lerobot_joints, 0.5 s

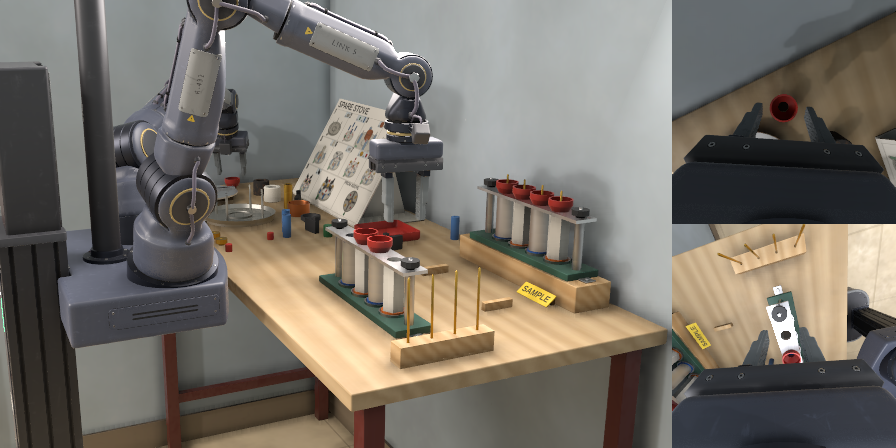R joints -7 9 -30 98 -15 67 83, 391 -392 206, 0 0 -100, -99 16 0, 44. L joints 41 57 -37 36 21 56 -1, 458 772 57, 17 30 -94, 87 -50 0, 61. Torso joints 506. Base. Camera -265 -1573 549, 40 88 -26, 91 -41 0
{"right_j1.pos": -7.1, "right_j2.pos": 9.4, "right_j3.pos": -29.7, "right_j4.pos": 98.2, "right_j5.pos": -15.2, "right_j6.pos": 66.5, "right_j7.pos": 82.6, "right_grip.pos": 40, "left_j1.pos": 41.4, "left_j2.pos": 56.9, "left_j3.pos": -37.2, "left_j4.pos": 35.6, "left_j5.pos": 21.3, "left_j6.pos": 55.5, "left_j7.pos": -1.1, "left_grip.pos": 55, "t1.pos": 506.2, "forward.pos": 0.0, "left.pos": 0.0, "turn_left.pos": 0.0}

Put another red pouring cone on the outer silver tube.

{"right_j1.pos": -7.1, "right_j2.pos": 9.4, "right_j3.pos": -29.7, "right_j4.pos": 98.2, "right_j5.pos": -15.2, "right_j6.pos": 66.5, "right_j7.pos": 82.6, "right_grip.pos": 40, "left_j1.pos": 41.5, "left_j2.pos": 57.4, "left_j3.pos": -37.0, "left_j4.pos": 35.9, "left_j5.pos": 21.4, "left_j6.pos": 54.7, "left_j7.pos": -1.2, "left_grip.pos": 55, "t1.pos": 506.2, "forward.pos": 0.0, "left.pos": 0.0, "turn_left.pos": 0.0}
